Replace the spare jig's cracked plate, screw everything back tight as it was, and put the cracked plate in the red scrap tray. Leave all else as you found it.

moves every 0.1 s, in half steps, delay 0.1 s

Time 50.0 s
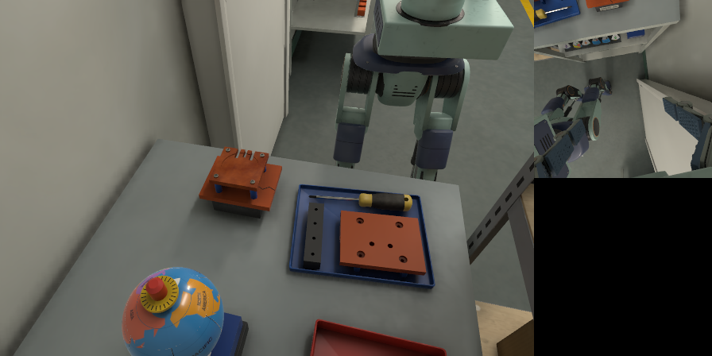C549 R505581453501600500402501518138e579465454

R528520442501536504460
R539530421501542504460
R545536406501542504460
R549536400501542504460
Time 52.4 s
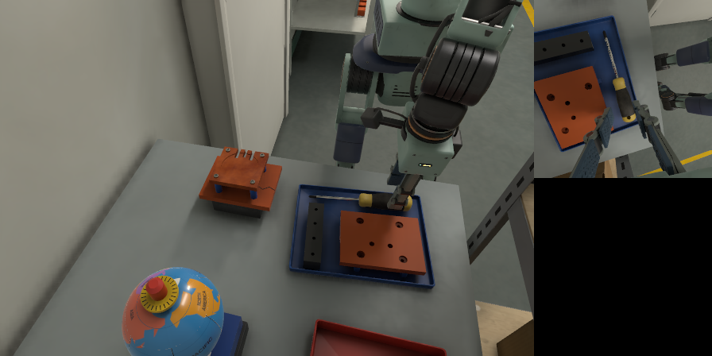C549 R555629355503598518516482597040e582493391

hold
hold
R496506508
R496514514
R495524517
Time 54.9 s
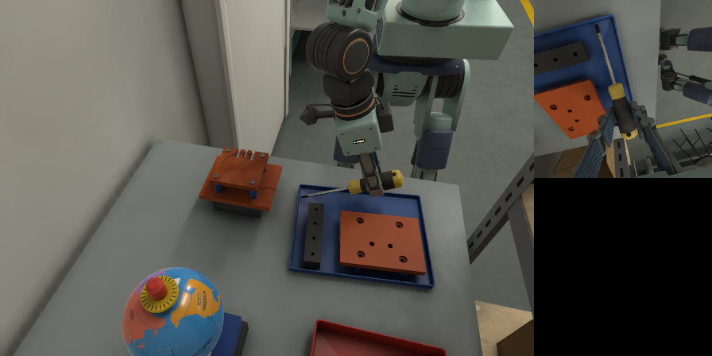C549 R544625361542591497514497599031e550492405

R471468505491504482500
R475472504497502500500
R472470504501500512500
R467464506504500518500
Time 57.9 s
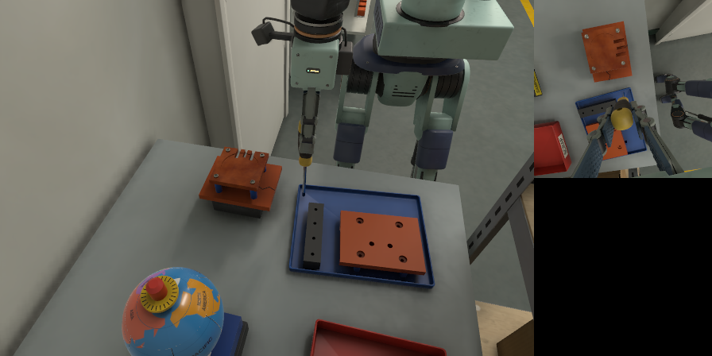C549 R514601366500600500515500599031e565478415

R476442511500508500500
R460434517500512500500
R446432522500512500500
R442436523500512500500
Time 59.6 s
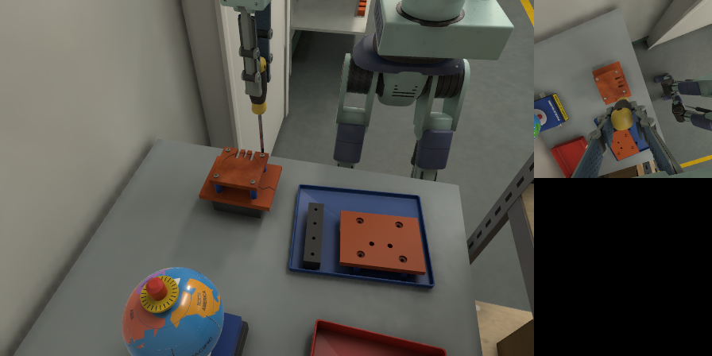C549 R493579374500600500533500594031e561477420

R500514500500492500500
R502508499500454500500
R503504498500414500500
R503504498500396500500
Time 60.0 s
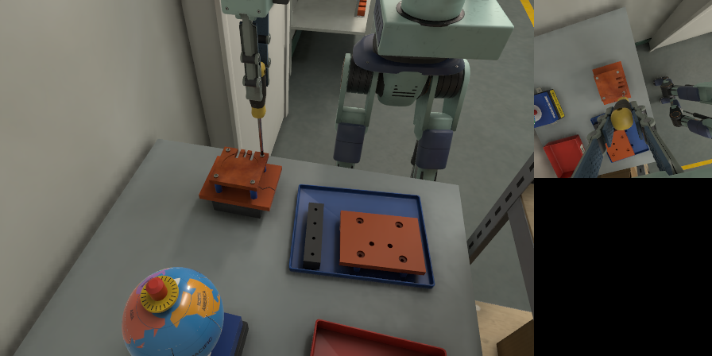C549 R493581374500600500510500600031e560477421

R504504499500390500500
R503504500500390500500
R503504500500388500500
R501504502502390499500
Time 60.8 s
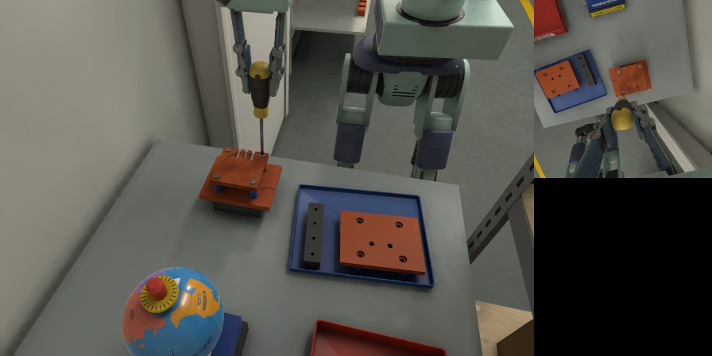C549 R494581375500600500400500501031e555476428

R497502502502390499500
R497502502501392502500
R497502502501392502500e483502521
R497502502501390502500
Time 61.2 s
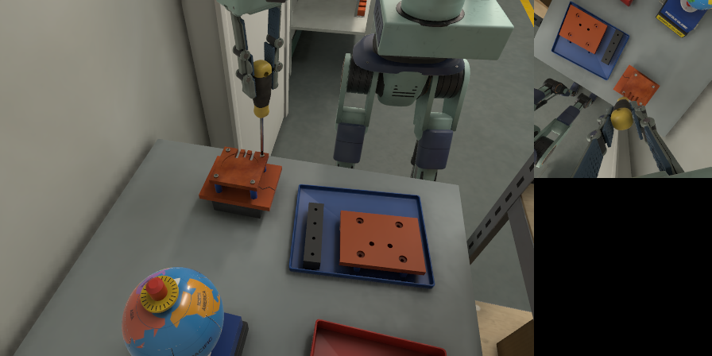C549 R494581375500600500431500427031e552477432

R494502502501392502500
R496502501501392502500
R494502499501392502500
R496502498500390503500
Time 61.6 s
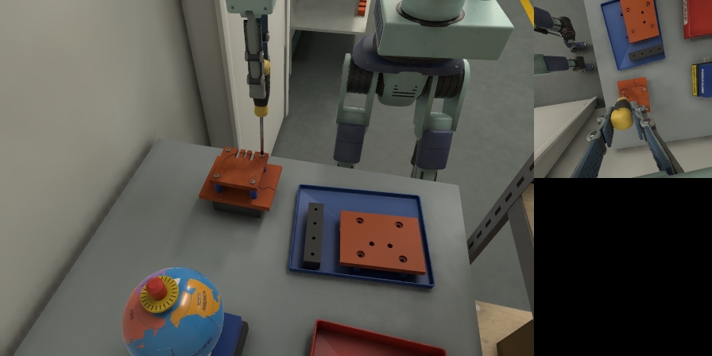C549 R494581375500600500508500400031e548478435

R496502498498400501500
R496494498498444501500
R499488498498502501500
R500488500498554501500
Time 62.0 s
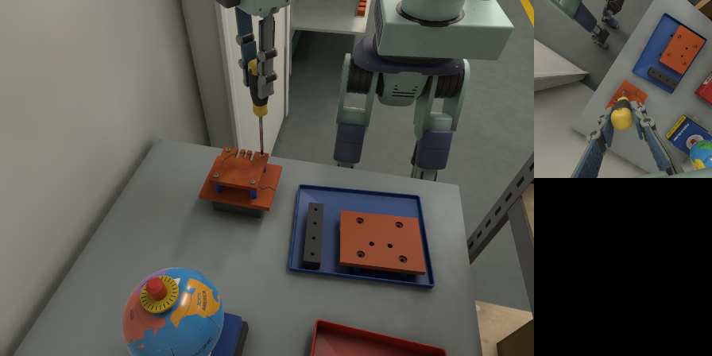C549 R493580375501600500558500418031e547478437

R503494500500592500500
R502498499500606500500
R503500500500610500500
R504500502499606498500
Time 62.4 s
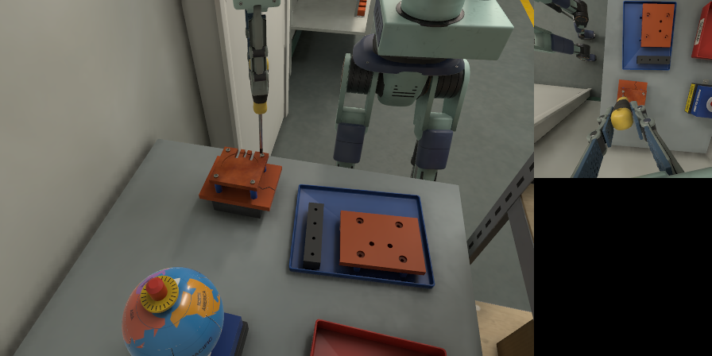C549 R493579375500600500492500400031e551477434

R503500500499606498500
R502500499500610500500
R502500496500610500500
R502498496500610500500
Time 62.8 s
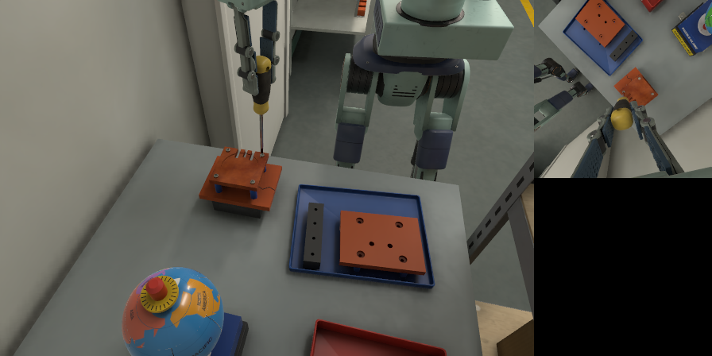C549 R494579375500600500422500437031e554476430

R502498499500610500500
R502500499497610500500
R500500497497610500500
R500500497500610500500
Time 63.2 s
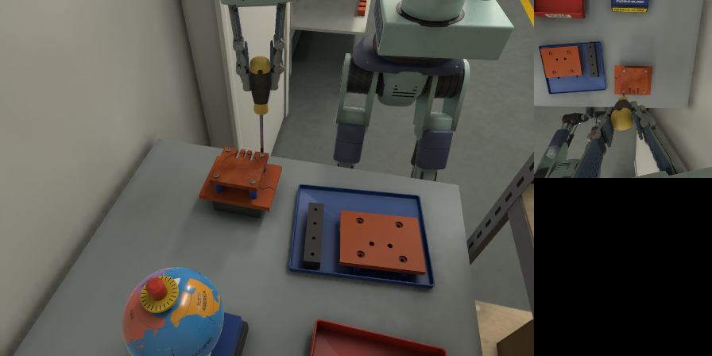C549 R494579375500600500401500517031e557476427

R499500496500610500500
R498500497499610498500
R499500498499608498500
R497500500500608500500
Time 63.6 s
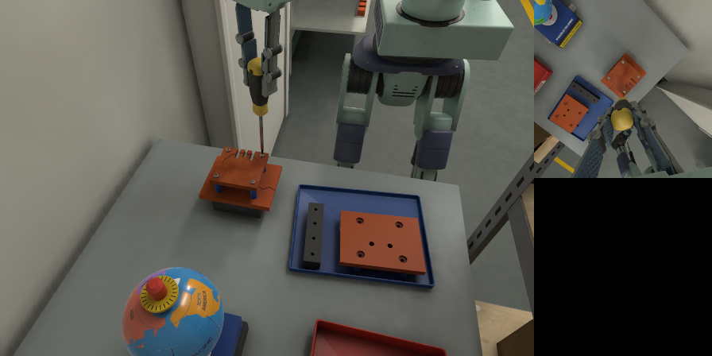C549 R494579374500600500446500584031e559477423

R497500500498610501500
R498500501498608501500e507500492
R498500501499610498500
R498500501499608498500
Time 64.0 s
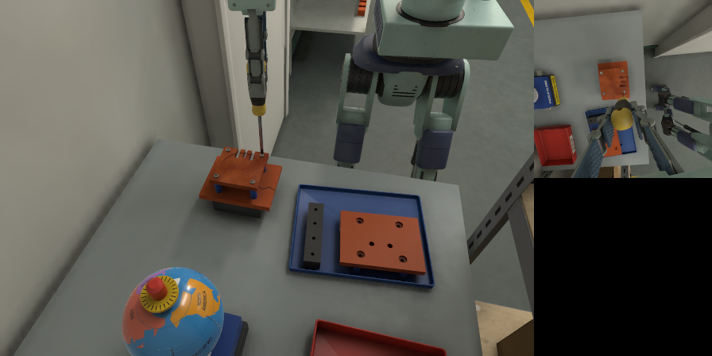C549 R493579374500600500527500596031e561477421

R498500501500608500500
R498498501500610500500
R498498501498608501500
R498500501498610501500
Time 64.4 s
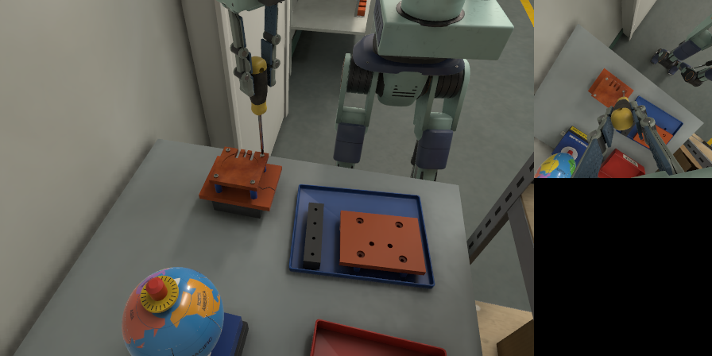C549 R493579374500600500589500545031e563478417

R500500503500610500500
R500500503499610498500
R501500502499610498500
R502500503500608500500
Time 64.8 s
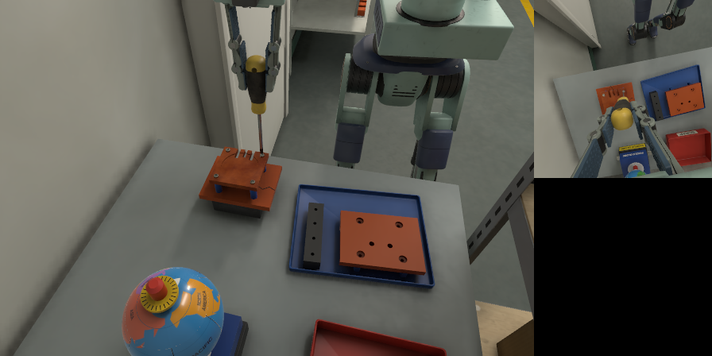C549 R492579375500600500593500462031e566479412

R502500503500600500500
R501500502500562500500
R500500500500522500500
hold
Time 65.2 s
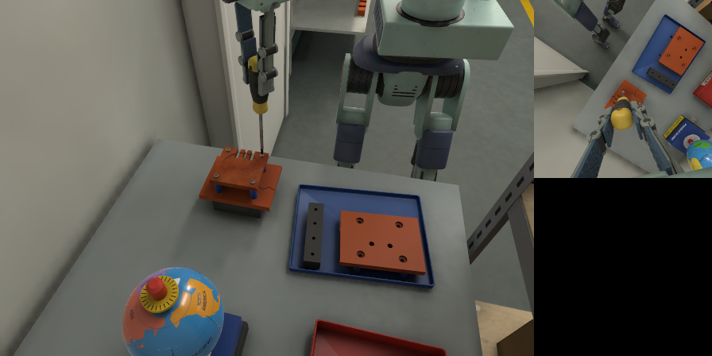C549 R493579375500600500556500417031e569480410

hold
R500500503
R500504503
R500508503
R500512500500494500500
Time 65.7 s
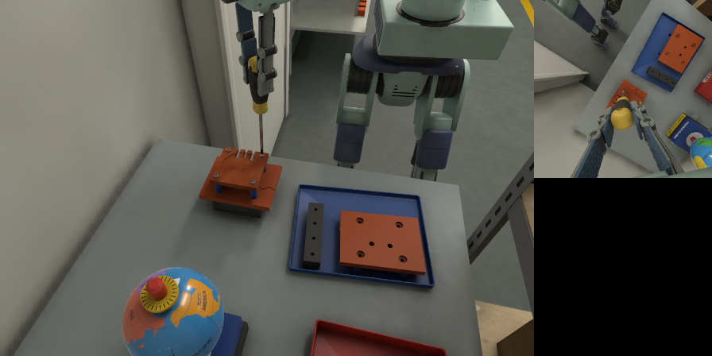C549 R493580375500600500556500417031e569480410

R499508498500456500500
R497504500501416502500
R496504498501398502500
R498504497500396500500
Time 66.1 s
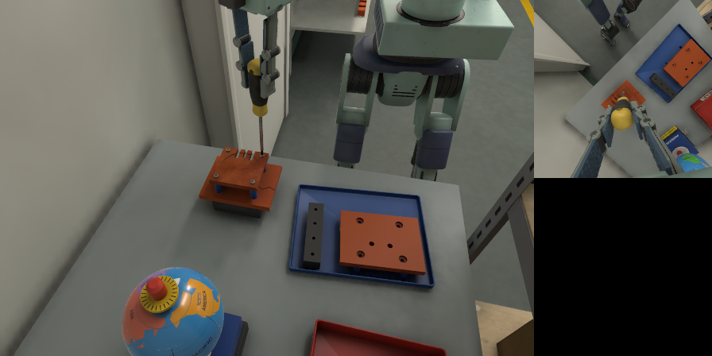C549 R493581375500600500585500447031e566480412

R498504497500394500500
R499504498501394502500
R500504497501394502500
R500504497500394500500
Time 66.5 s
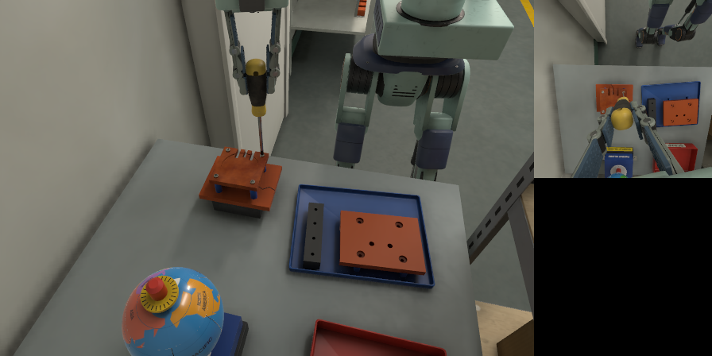C549 R493581375500600500597500523031e563479416

R500504497500394500500
R500504497500396500500
R502504499500392500500
R502504499500394500500
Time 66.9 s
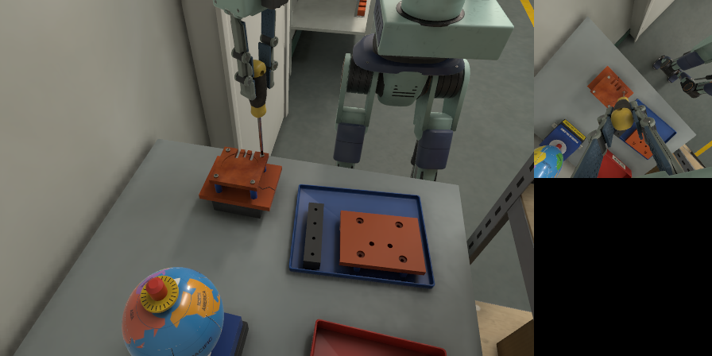C549 R493581374500600500551499586031e560478419

R503504500500396500500
R503504500500394500500
R503504500500396500500
R501504502501394502500
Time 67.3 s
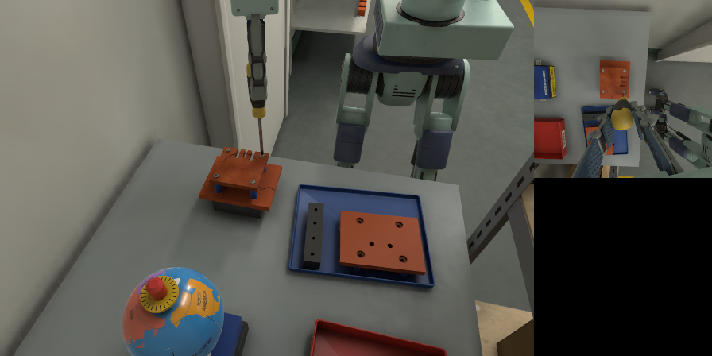C549 R493581374500600500475500597031e558477423

R502504503501392502500
R501504504500396500500
R500502503503394500500
R500502503503394500500
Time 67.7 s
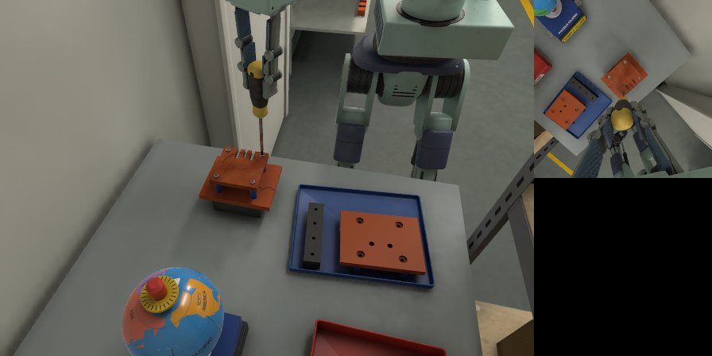C549 R494581375500600499413501550031e556477426

R498502504501396502500e483500521
R497502505501398502500
R495502504501396502500
R497502502502394503500
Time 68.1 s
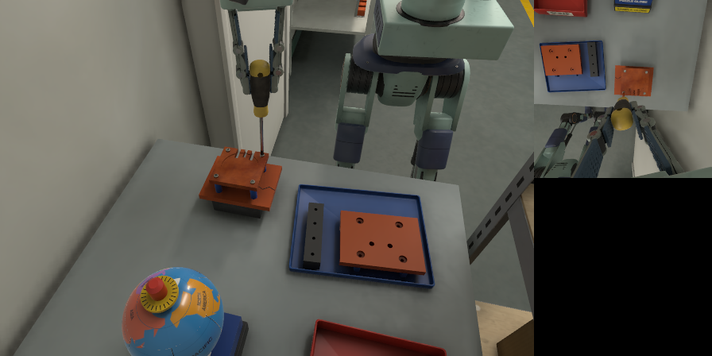C549 R494581375501600499404501473031e553477431

R496502501502394503500
R496502501502396503500
R493502501501396502500
R494502499500396503500
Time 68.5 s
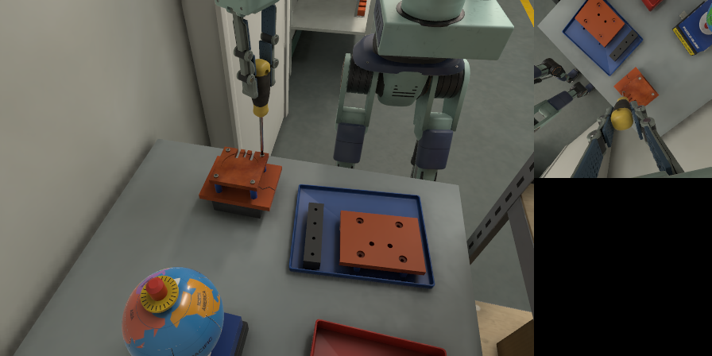C549 R493581375501600500453500412031e549478433

R494502499501398504500
R497502500501396504500
R496502498500396503500
R496502498500406503500
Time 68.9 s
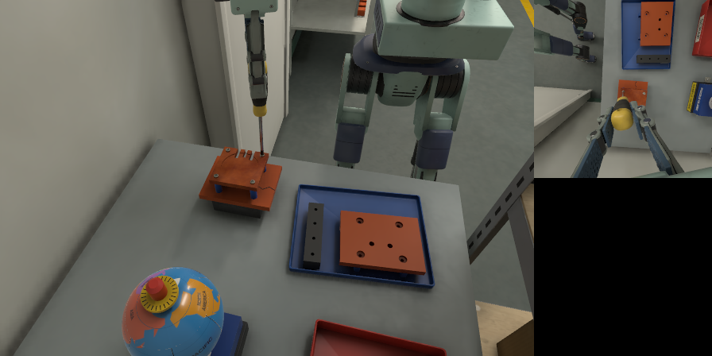C549 R493581375501600500530500405031e546478436

R496502498500440503500
hold
hold
R499502498500500503500
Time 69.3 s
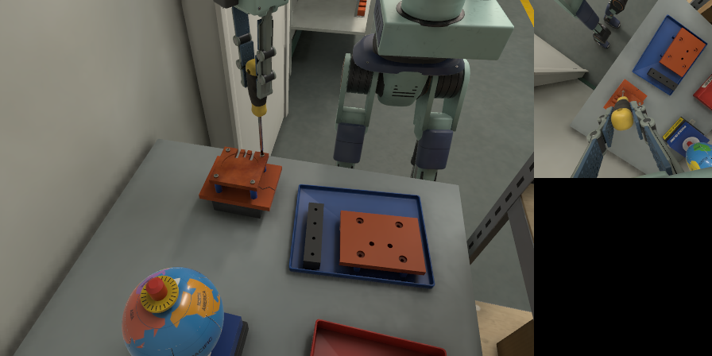C549 R492581375501600500562499422031e545479437

hold
R499502498500502503500
R500494500500510503500
R500488500500524503500
R500488500500558503500
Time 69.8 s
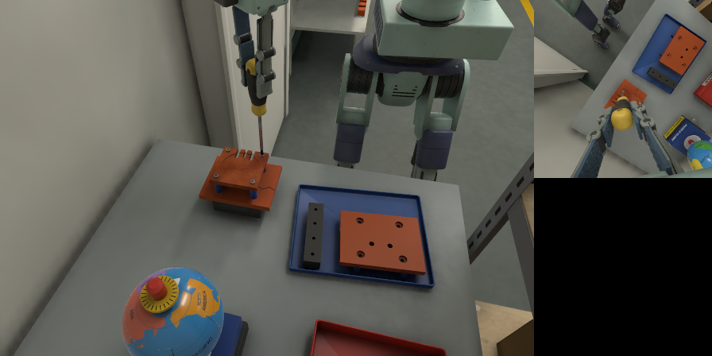C549 R492580375500600500555500417031e546478437

R503496500500590500500
R501498502499606498500
R501500502499610498500
R501500502500610500500
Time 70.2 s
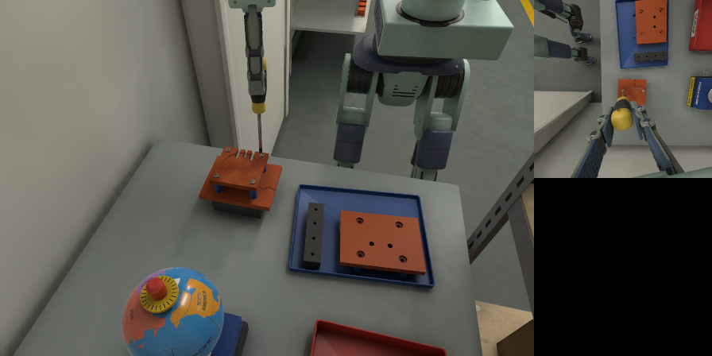C549 R492579375500600500483500402031e550477434

R503500500500608500500
R503498500499610498500
R502498499499612498500
R502498499500610500500
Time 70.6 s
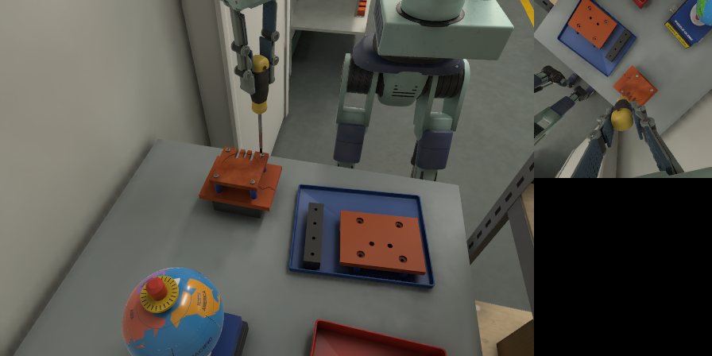C549 R493579375500600500415500447031e553476431

R502500499500608500500
R502500499500608500500
R502500499499608498500
R500500497497610500500e507500492
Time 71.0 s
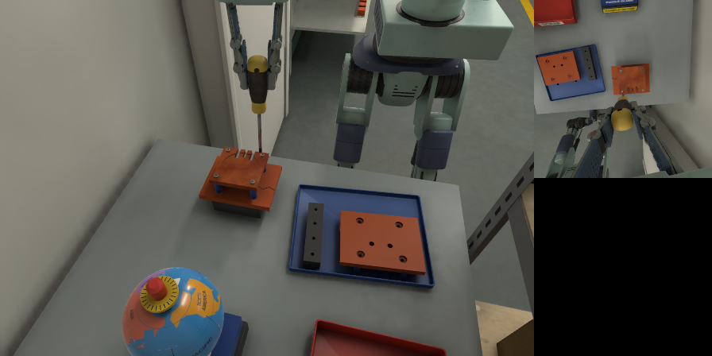C549 R493579375500600500404500527031e556476427

R500500497500608500500
R499500498500608500500
R500500497499610498500
R499500498497610500500
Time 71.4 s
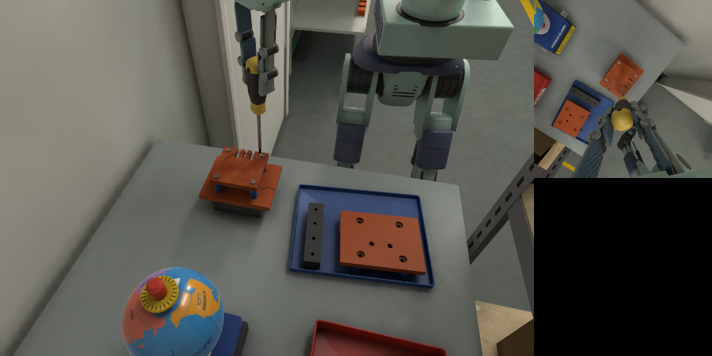C549 R493579374500600500455500589031e558477425

R497500500498610501500
R499500498500610500500
R499498498499608498500
R497498500500608500500
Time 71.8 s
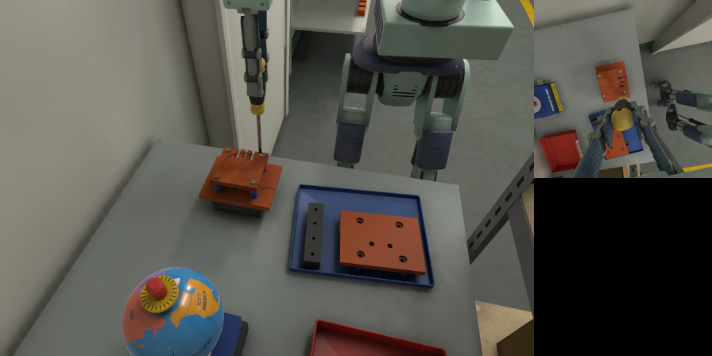C549 R493579374500600500538500593031e560477421

R498500501500608500500
R498500501500612500500
R498500501498610501500
R497500500498608501500
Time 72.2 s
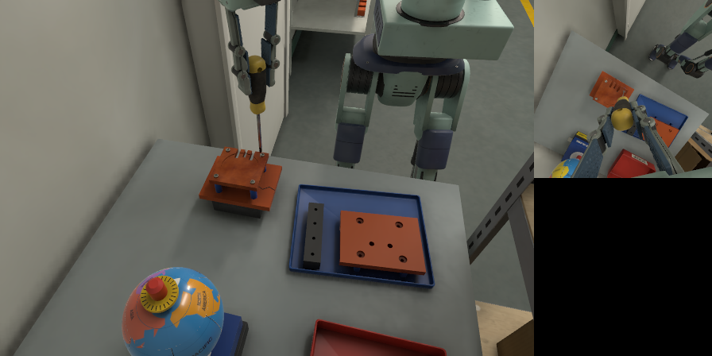C549 R492579374500600500594500535031e563478417

R498500501499610498500
R498500501499608498500
R500500503500608500500
R500500503500608500500
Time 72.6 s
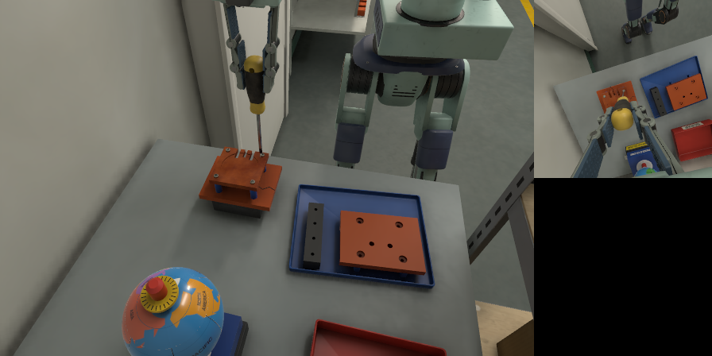C549 R492579374500600500589500454031e566480413

R501500502500602500500e512504486
R501500502500562500500
R498498501500522500500
hold
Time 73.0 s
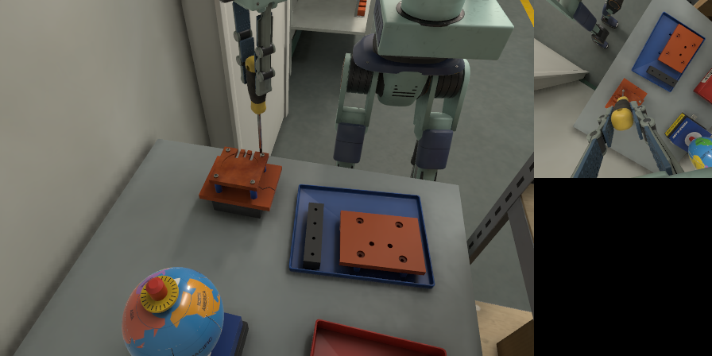C549 R492579375500600500556500417031e567480410

R500500500500500500500
hold
hold
R503502500
